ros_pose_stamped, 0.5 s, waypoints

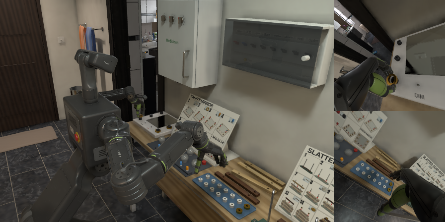R 321 -442 208, -1 0 -100, 100 -1 -1, 96, tips 15 -12 123, 21 106 124, 4 106 125, -13 107 122, -28 104 102. L 503 465 66, 0 0 -100, -83 -56 0, 30, tips 14 -23 124, 24 -67 125, 7 -68 125, -10 -43 56, -22 -42 51. Base. Camera -329 -1118 831, 51 77 -38, 83 -56 0
right_pose: {position: {x: 0.3208, y: -0.4417, z: 0.2078}, orientation: {x: -0.710, y: -0.704, z: 0.003, w: 0.005}}
right_gripper: {position: 0.0960}
right_thumb: {thumb_x: 0.0150, thumb_y: -0.0120, thumb_z: 0.1231}
right_index: {index_x: 0.0211, index_y: 0.1057, index_z: 0.1242}
right_middle: {middle_x: 0.0040, middle_y: 0.1062, middle_z: 0.1253}
right_ring: {ring_x: -0.0125, ring_y: 0.1067, ring_z: 0.1216}
right_little: {little_x: -0.0282, little_y: 0.1044, little_z: 0.1022}
left_pose: {position: {x: 0.5031, y: 0.4651, z: 0.0665}, orientation: {x: -0.882, y: 0.470, z: 0.000, w: 0.000}}
left_gripper: {position: 0.0297}
left_thumb: {thumb_x: 0.0142, thumb_y: -0.0232, thumb_z: 0.1244}
left_index: {index_x: 0.0242, index_y: -0.0674, index_z: 0.1252}
left_middle: {middle_x: 0.0069, middle_y: -0.0684, middle_z: 0.1249}
left_ring: {ring_x: -0.0105, ring_y: -0.0428, ring_z: 0.0557}
left_little: {little_x: -0.0219, little_y: -0.0421, little_z: 0.0508}
base: {forward: 0.0000, left: 0.0000, turn_left: 0.000}

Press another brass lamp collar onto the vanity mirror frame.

right_pose: {position: {x: 0.3208, y: -0.4417, z: 0.2078}, orientation: {x: -0.710, y: -0.704, z: 0.002, w: 0.005}}
right_thumb: {thumb_x: 0.0149, thumb_y: -0.0119, thumb_z: 0.1231}
left_pose: {position: {x: 0.5035, y: 0.4643, z: 0.0552}, orientation: {x: -0.882, y: 0.470, z: 0.000, w: 0.000}}
left_gripper: {position: 0.0152}
left_thumb: {thumb_x: 0.0152, thumb_y: -0.0343, thumb_z: 0.1224}
left_index: {index_x: 0.0237, index_y: -0.0623, index_z: 0.1247}
left_middle: {middle_x: 0.0067, middle_y: -0.0636, middle_z: 0.1232}
left_ring: {ring_x: -0.0107, ring_y: -0.0426, ring_z: 0.0556}
left_little: {little_x: -0.0215, little_y: -0.0421, little_z: 0.0510}
base: {forward: -0.0002, left: 0.0001, turn_left: 0.000}
